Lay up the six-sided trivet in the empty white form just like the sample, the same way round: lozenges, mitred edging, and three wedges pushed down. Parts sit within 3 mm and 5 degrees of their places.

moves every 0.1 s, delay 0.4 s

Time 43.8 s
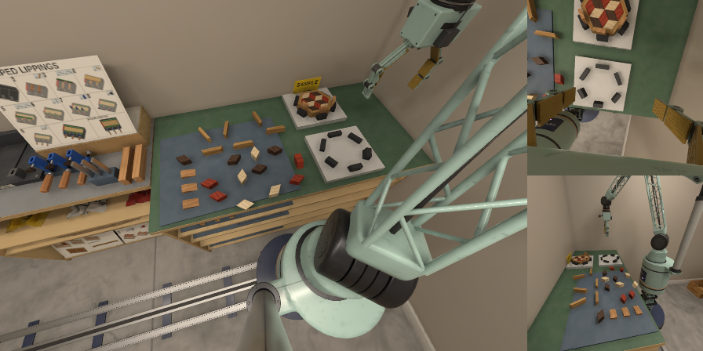C561 R621602389500600500597500526176e581444305 E485561

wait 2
R500499500
Re498505496
Re497508494
Re497510493
Re497510493
Re496513492
Re496515491
Re496516491
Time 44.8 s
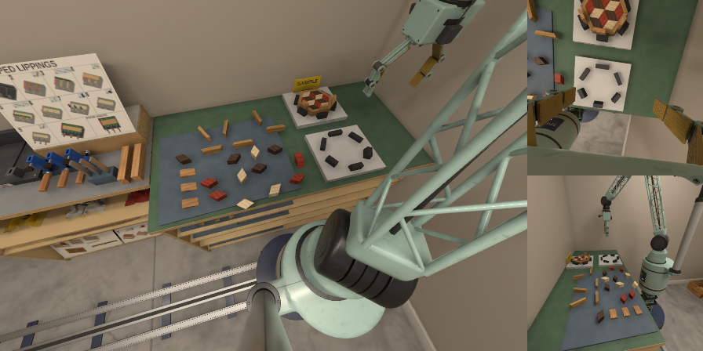C561 R621598389500600500597500526176e580443303 E485561

R500499500e496516491
Re496517492
Re496517492
Re496517493
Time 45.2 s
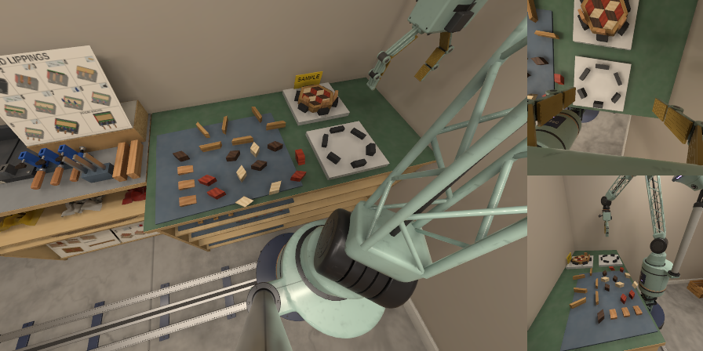C561 R621591389500600500597500526176e578442299 E485561

Re496517493
R500501500e497518493
Re497519494
Re497518494
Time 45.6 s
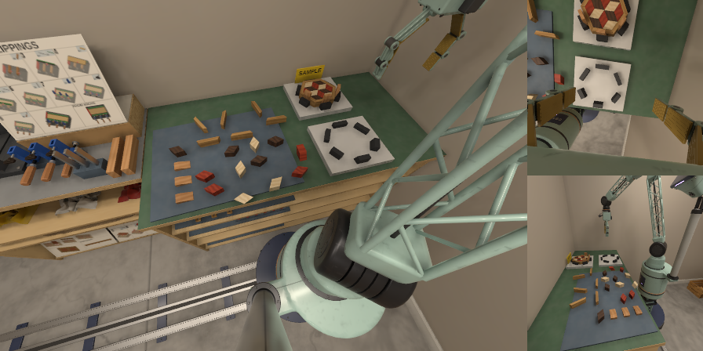C561 R621582389500600500597500526176e576441295 E485561

Re497516495
Re498513496
Re499510498
Re499508499
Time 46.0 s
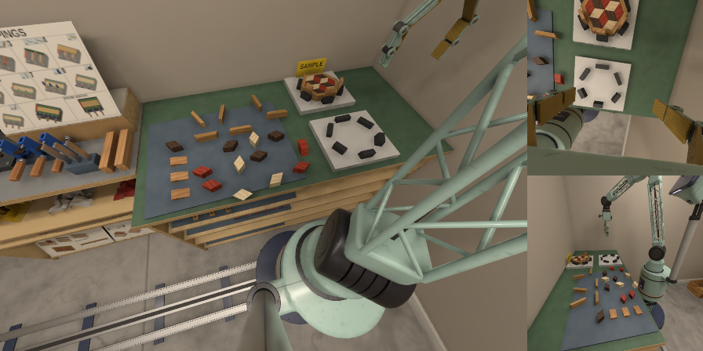C561 R621574389500600500597500526176e575440292 E485561

R500502500
hold
hold
hold
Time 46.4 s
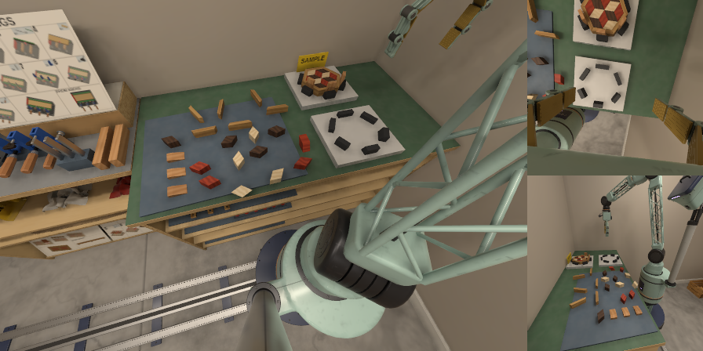C561 R621568389500600500597500526176e574439290 E485561

R494502500500502500460
R486504499500504500460
R473508498500506500460
R461512497500509500460
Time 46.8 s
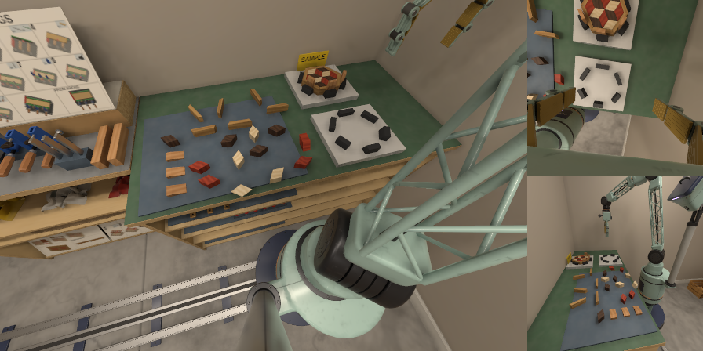C561 R621567389500600500597500526176e574438290 E485561

R453514496500511500460
R449514495500512501460
R448515495500513501460
R448515496501513502460
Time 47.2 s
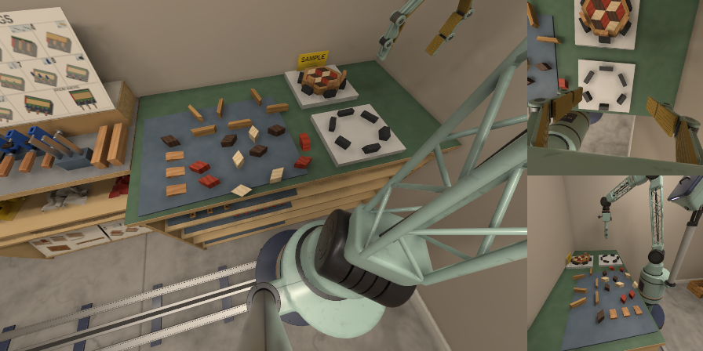C561 R610571388501600500599500516137e570438288 E485561

R448515496501513502460
R448515495500513503460
R447516496500513503464
R448516496500513503500
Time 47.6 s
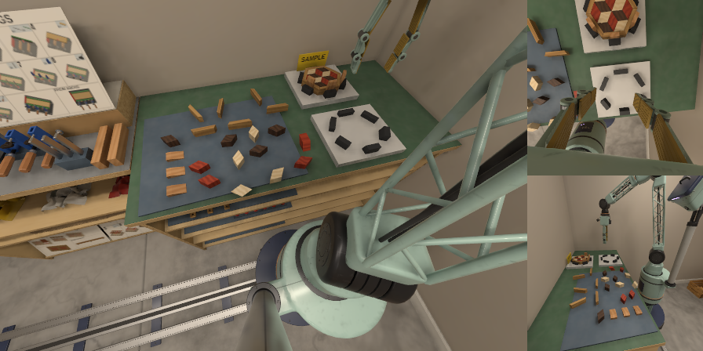C561 R587578386502600500600498496080e563436285 E485561

R447515496501512503500
R448516496501512503500
R447515495500513503500
R447516496500513504500
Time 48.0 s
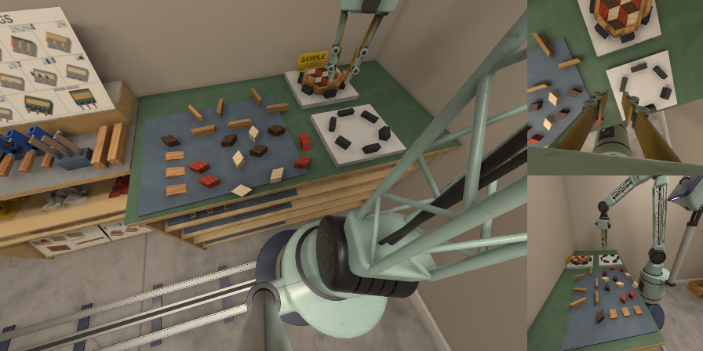C561 R564585384503600500597497475029e558436285 E485561

R448515496500513504500
R448515496500513504500
R447516496500513503500
R447516495500513503500
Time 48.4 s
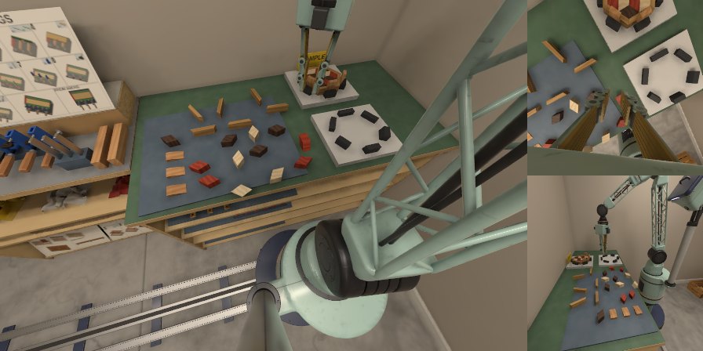C561 R541592382503600500590497457029e552437288 E485561

R448516496500513504500
R448515496500513504500
R447515496500512503500
R447516496500512503500
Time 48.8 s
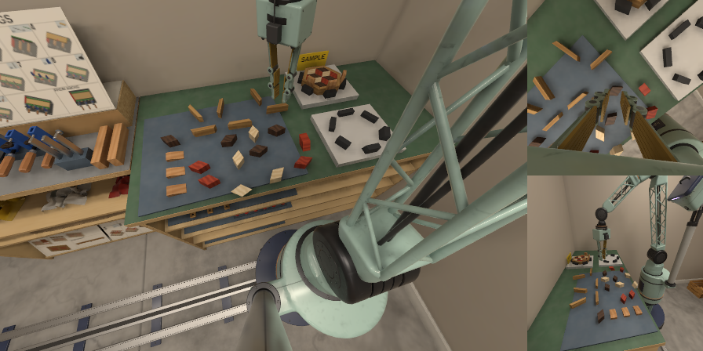C561 R515599380503600500578497437029e544439294 E485561

R447516496500513503500
R447516496500513503500
R447516496500513503500
R448515497500513504500
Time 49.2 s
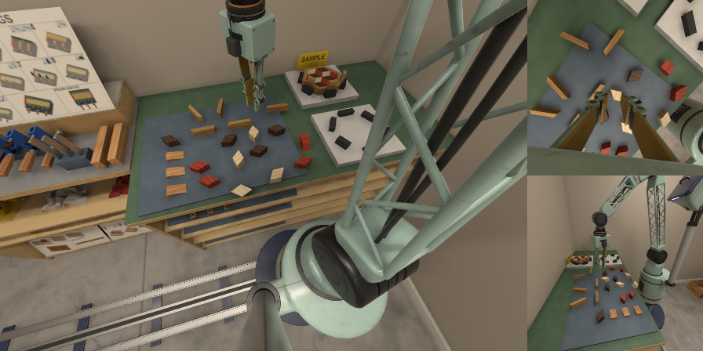C561 R495605378503600500566498425029e533442300 E485561

R448516496500513504500
R448516497500513503500
R451515497500512503500
R456513497500510503500
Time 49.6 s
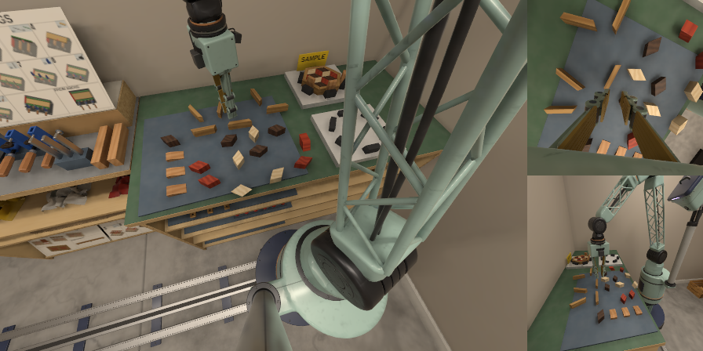C561 R469613376502600500547499412029e519447306 E485561

R469509498500507503500
R481505499500505503500
R492502500
hold
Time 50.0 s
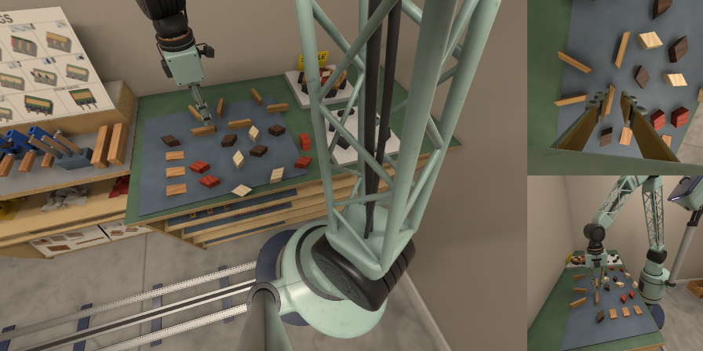C561 R451619374502600500533499405029e506452311 E485561

R500500501
hold
hold
hold
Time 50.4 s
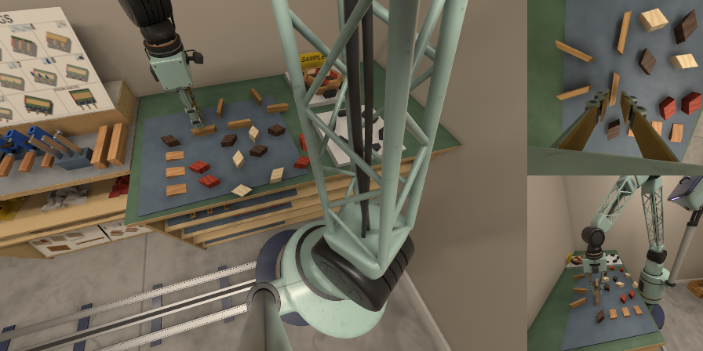C561 R446620374501600500528500404029e503454312 E485561

R505503503501501500500
R509507505
R506513503
R502517501
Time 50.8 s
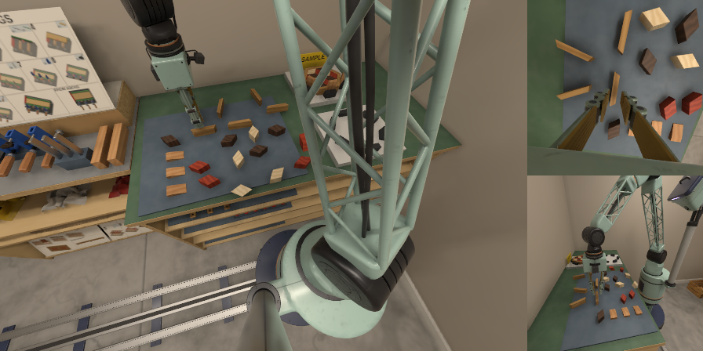C561 R446620374500600500528500404029e504454312 E485561

R500516500
R500513500
R500508500
R500504500
